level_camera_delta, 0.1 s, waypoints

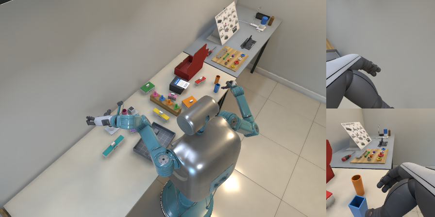R 539 1258 1218, -49 71 51, 72 0 69, 51, tips 15 14 125, 21 80 125, 4 80 125. L -314 955 687, -40 53 75, 88 0 47, 96, tips 15 12 123, 21 -106 124, 4 -106 125. Base. Camera 1381, 3 79 61, 100 -3 0

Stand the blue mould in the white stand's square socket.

R470530530500499501499t500501500i500501500m500501500 L501500500500500500500 B500500500
